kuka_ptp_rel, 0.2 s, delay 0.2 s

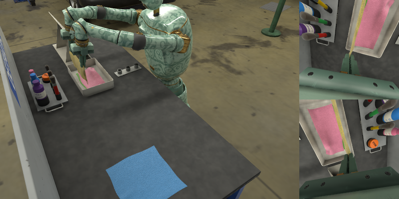R joints 121 10 -85 50 131 -120 -9, 682 -106 206, 18 1 -98, 98 0 18, 3. L joints 123 7 -91 46 135 -118 -13, 684 98 204, 16 1 -99, -99 2 -16, 3. Torso joints 192. Base. Camera 947 1224 885, -40 -65 -65, -85 53 0

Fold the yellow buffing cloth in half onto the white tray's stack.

R: PTP_REL {A1 -0.02, A2 0.30, A3 0.03, A4 0.33, A5 0.02, A6 0.05, A7 0.02}
R: GRIP(5.3)
L: PTP_REL {A1 0.05, A2 -0.22, A3 -0.04, A4 -0.15, A5 0.03, A6 -0.07, A7 0.09}
L: GRIP(5.7)
SET_base({forward 0.0, left 0.7, turn_left 0.00})
